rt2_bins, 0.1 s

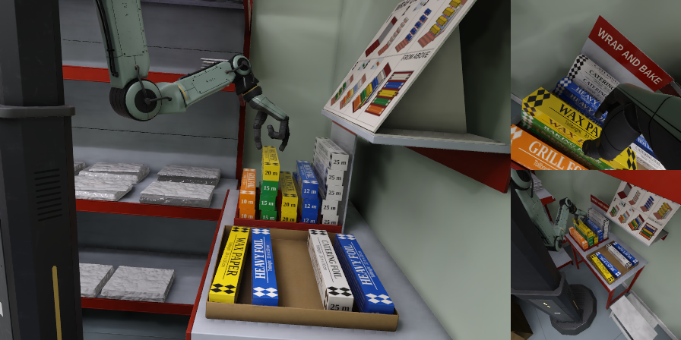R 561 -129 1002, 0 0 -100, 61 -79 0, 34, tips 19 20 149, 19 93 150, 8 53 89, -13 48 80. Base. Camera -382 -790 1210, 77 59 -25, 62 -78 7

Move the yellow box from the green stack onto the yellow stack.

0 128 128 122 128 128 128 188 128 131 128 128 126 128 128 128 128 128 128 128 128 128 128
